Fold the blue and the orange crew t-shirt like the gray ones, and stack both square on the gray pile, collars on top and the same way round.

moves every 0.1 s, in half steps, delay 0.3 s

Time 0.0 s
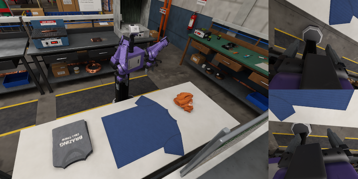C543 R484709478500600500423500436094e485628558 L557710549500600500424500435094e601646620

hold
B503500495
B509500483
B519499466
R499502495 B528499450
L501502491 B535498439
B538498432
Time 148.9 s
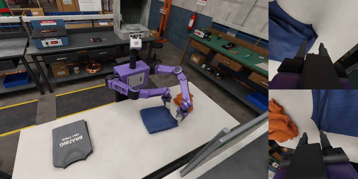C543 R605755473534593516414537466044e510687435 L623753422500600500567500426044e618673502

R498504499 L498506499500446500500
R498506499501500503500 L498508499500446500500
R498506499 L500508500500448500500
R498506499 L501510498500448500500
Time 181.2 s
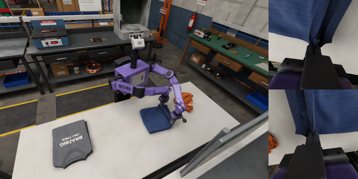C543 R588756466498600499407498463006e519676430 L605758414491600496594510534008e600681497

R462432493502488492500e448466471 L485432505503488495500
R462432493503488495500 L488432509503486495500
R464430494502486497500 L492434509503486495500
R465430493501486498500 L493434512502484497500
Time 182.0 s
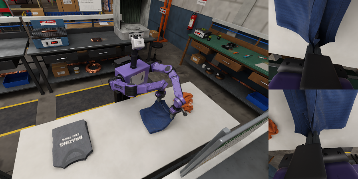C543 R577736463505600502413505452006e504665421 L600738416498600499589503546008e596668499

R468430499500486500500e466472498 L499436518503482499500
R474438501500488500500e472476499 L501444517501484498500
R479450499499490502500 L501456514501486498500
R488468500 L501472510
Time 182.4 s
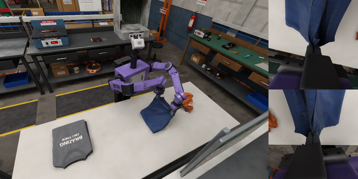C543 R572725463505600502417505445006e498660420 L599728418499600500584501554008e595662501

hold
R497494501500498500500
hold
hold
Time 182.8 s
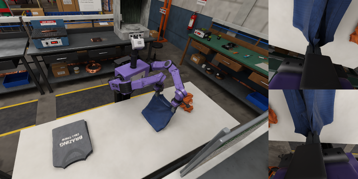C543 R568718463505600502420505441006e494657420 L599721420500600500580500560008e594658503

R500498500
hold
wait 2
R498498499 L500498500
R496488500499496502500 L501488503500496500500
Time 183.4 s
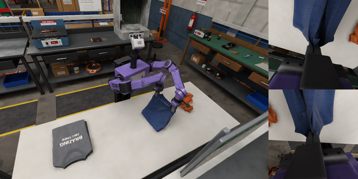C543 R568717463505600502420505440006e493657420 L600721420500600500580500560008e594658504

R491474499499492502500 L504472505500492500500
R486454501499486502500 L506452509500486500500
R479438499498482503500e482482506 L506438513500482500500
R477430495498480503500e481480507 L507430516500480500500
R475430494497478505500e481480507 L506430518500478500500
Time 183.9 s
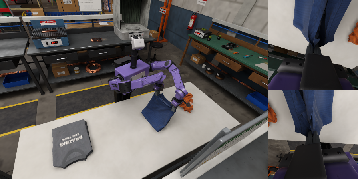C543 R567714463504600502422504438006e492655420 L600718421500600500578500563008e593657504

R475434492499478506500e481482507 L507434519500478500500
R476440490499476506500e481482505 L508440521500476500500
R474446489500474504500e480488502 L510446522500474500500
R473452486499470502500e479492496 L509452524500472500500
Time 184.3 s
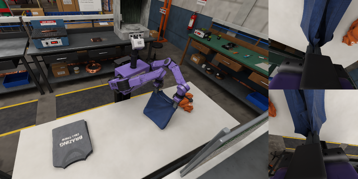C543 R564705462502600501428502430006e490653421 L601709423500600500572500570008e592654506

R473456483499468502500e478496494 L509456527500468500500
R473460479499466502500e477500491 L508460529500466500500
R474462477499466502500e476502490 L509462531500466500500
R473466474500466500500e477506488 L508464533500466500500
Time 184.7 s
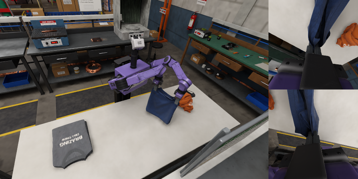C543 R560697460500600500439501421006e487651421 L602701426500600500561500579008e592650509

R474468473500466500500 L507468535502466501500
R474472473500464500490 L506472536502464501500
R475476471500464500500 L504476535500464500500
R478478470500464500500 L503478534500464500500
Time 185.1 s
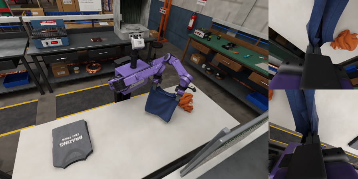C543 R557691457500600500454500411006e483651420 L604695431500600499546500589008e592646513

R480482471500464500500 L500482535500466500500
R482486472500466500500 L498484534500466500500
R483488471500466500500e488518486 L495488535500466500500e494476534
R483490471497464501500e490520485 L493488535500464500500
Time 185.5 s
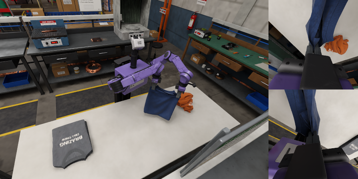C543 R553687452500600501471501404005e479652418 L604691436500600500528500596008e592642519

R484490469499464502500 L492490537502464501500
R485492470500464500500 L492490537502464501500
R488492469500464500500 L490492536502466501500
R491494469500466500500 L490492536500466500500
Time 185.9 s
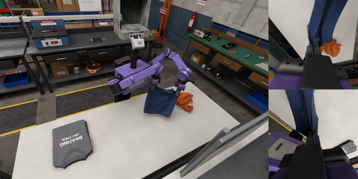C543 R550685447500600500492500400005e477656415 L604689442500600500508500600008e592638525

R492494467500466500500 L488494535500466500500
R494494471500464500500 L487494537500464500500
R498494473500464500500 L485496536500464500500
R502496473498464499500 L485496536500464500500
